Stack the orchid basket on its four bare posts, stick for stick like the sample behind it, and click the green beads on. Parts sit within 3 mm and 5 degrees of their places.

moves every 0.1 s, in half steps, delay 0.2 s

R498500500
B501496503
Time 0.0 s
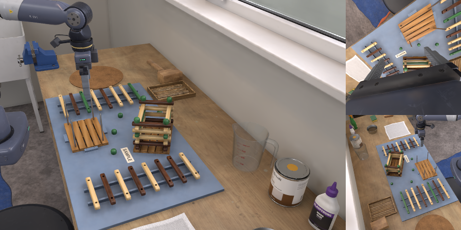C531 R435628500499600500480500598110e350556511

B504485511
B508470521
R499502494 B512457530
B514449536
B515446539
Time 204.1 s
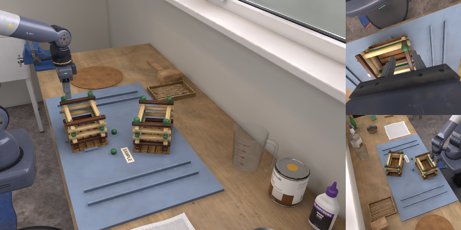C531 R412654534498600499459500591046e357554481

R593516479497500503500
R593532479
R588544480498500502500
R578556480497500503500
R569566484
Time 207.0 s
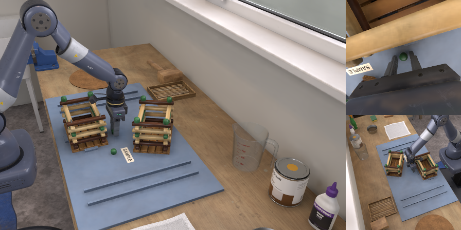C531 R449694526491599496460500591033e402571503

hold
hold
R498500500
hold
hold
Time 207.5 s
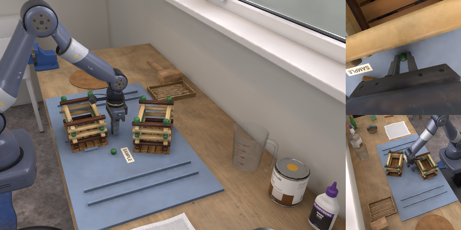C531 R449694526491599496460500591021e402571503

hold
R498486498
R497466497
R497438495
R495414493
R493400486
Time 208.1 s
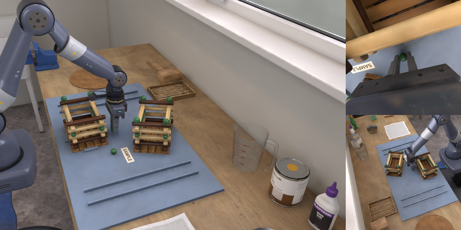C531 R449686526491600496460500591021e398568501

R493396478
R489404467
R484418460
R481446455
R484474453
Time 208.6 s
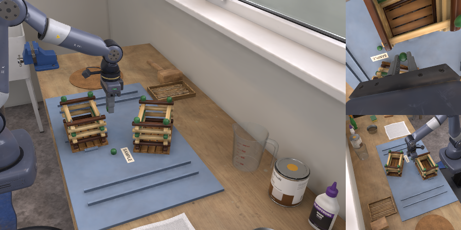C531 R447660519491600496460500591021e382559491

R487494464
R493506478
R496506489
hold
hold
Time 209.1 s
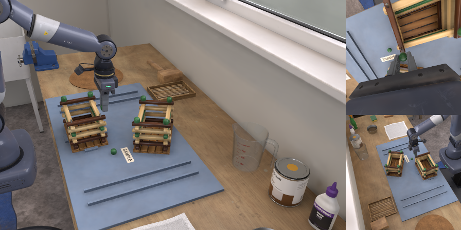C531 R444657512491599496460500591021e378557487

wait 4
R489502495
R481504492
R481504492
R487506493
R493510496
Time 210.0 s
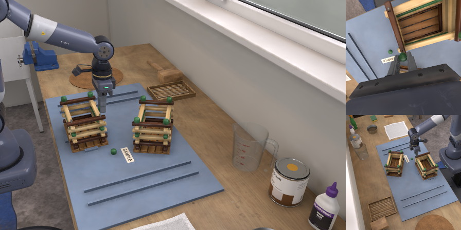C531 R441658511491599496460500591021e376557487

R497512497
R496514499
R498516500
R498518500
R498518498
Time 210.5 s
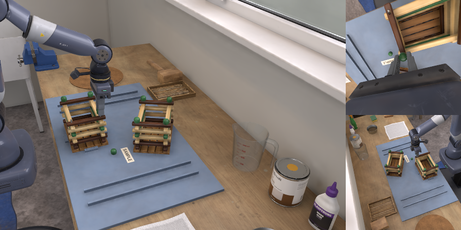C531 R441661510491599496460500591021e377557487

R498518498
R498524498
R497526497
R497520497
R497514497
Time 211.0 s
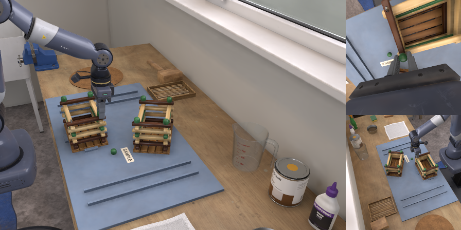C531 R441664510491600496460500591022e379558488

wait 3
R497508497
R497506497
hold
R497504497
hold
hold
R497498497
R497494497
R498492500
R498492500
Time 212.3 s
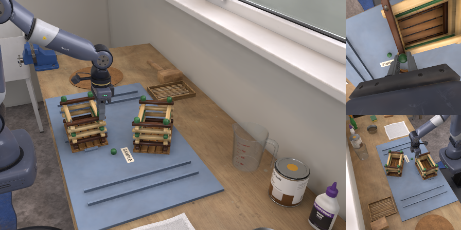C531 R441665510491599496460500591021e378558487

hold
hold
hold
R498504498
R498508498500500500512
hold
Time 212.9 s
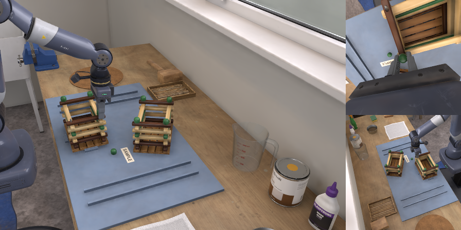C531 R441664510491600496459500591021e378558487

hold
hold
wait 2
R498488500500498500507
R498474498502496498513
R505460489503488497500
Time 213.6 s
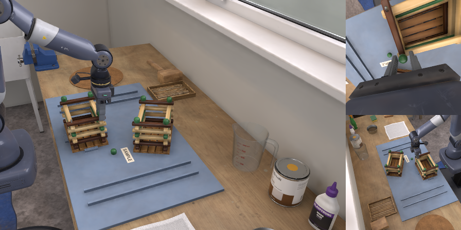C531 R441664510491599496459500591035e378558487

R513452480504478493500
R523460468504470491500
R530478455504468491500
R533506454506468493500
R532528458506466493500
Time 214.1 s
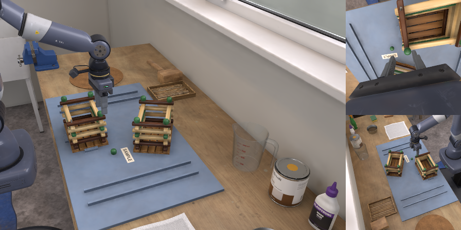C531 R446654504498600498441500581046e372556484

R526548467508466492500
R518558475508466492500
R510562482508466493500
R509562488508468493500
R506560493508470493500
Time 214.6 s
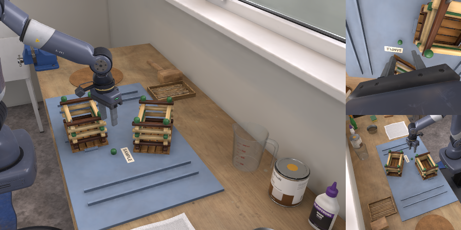C531 R452666496503600506418499558046e380558482

R503554497507474495500
R500546498507478495500
R498540498505484497500
R498530498502490498500
R498520500
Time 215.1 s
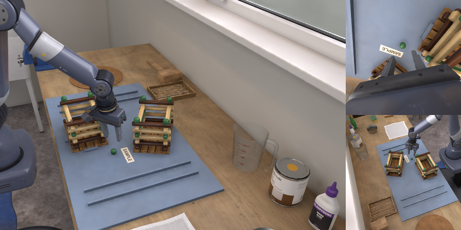C531 R453680495505599513408500538046e389561481

R498510500500498500500
hold
hold
hold
hold
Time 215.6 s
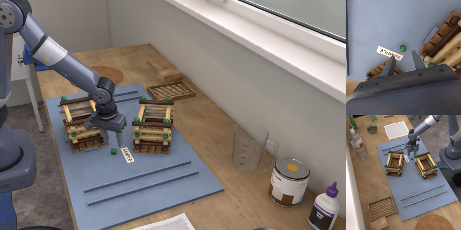C531 R453683495505599514407500536046e391562482

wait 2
R496510499
R496520499
R496532499
R498538500
R498538500
R498532500500500498487
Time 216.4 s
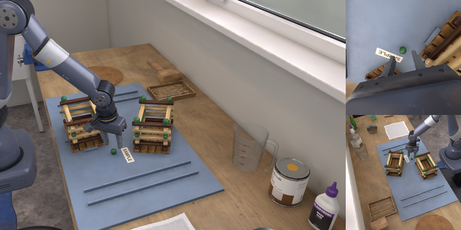C531 R453689495505599514407500536046e395564482

R498522500
R498512500
R498506500
hold
hold
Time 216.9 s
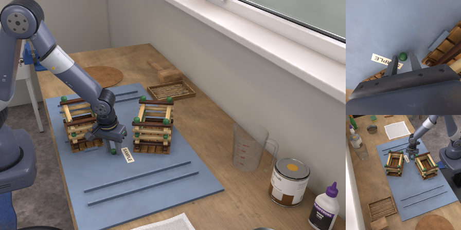C531 R453694495506599514407500536033e399566482

R498500498500500500467
hold
hold
hold
hold
hold
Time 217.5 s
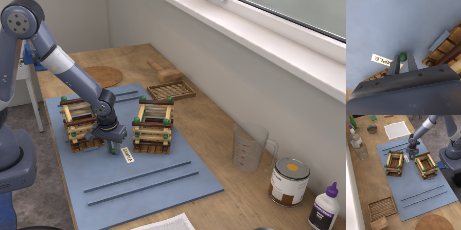C531 R453694495505599514407500536021e399566482

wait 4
R498502500
hold
hold
R498486500
R498468500500504500500
R494444501502516500500
R490426500502528500500
R479418502500534500500
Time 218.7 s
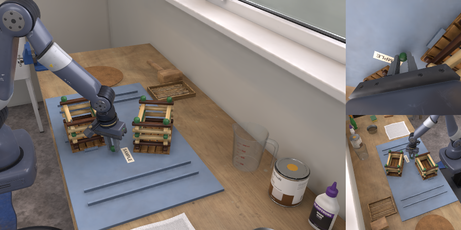C531 R453687495506599514409500541021e393563482

R471416504500536500500
R458422505500538500500
R450428505500538500500
R437438509500538502500
R428448511502538502500
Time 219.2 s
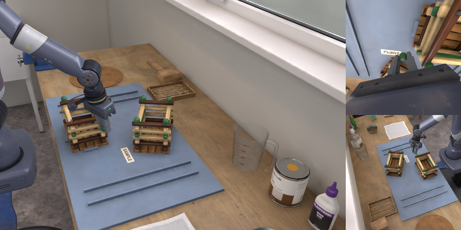C531 R443663497511599510430501572021e369555480

R422466510502536500500
R426482509502532500500
R435494508500528500500
R447500507500522502500
R462506504502514502500
